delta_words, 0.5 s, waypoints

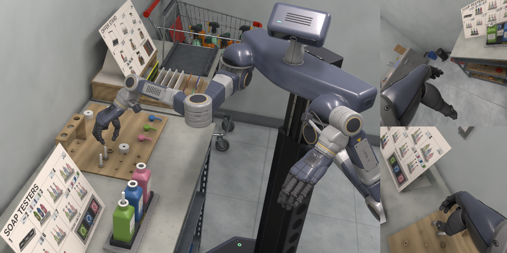R -237 1115 1489, 0 100 -2, -92 -1 -39, 27, tips 15 25 124, 24 68 126, 6 68 125, -10 41 66, -21 39 60. L 352 905 1008, 0 100 0, 80 0 60, 96, tips 15 12 123, 21 -106 124, 4 -106 125, -13 -107 122, -28 -104 102. Base. Camera 1286, 4 57 82, 100 -6 0

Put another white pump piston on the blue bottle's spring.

R left 24 down 65 away 83 tipaway 1 cw 6 close 1t500500501i500500500m500500500r500500500l500500500 L down 1 away 1 tipaway 0 B500500500
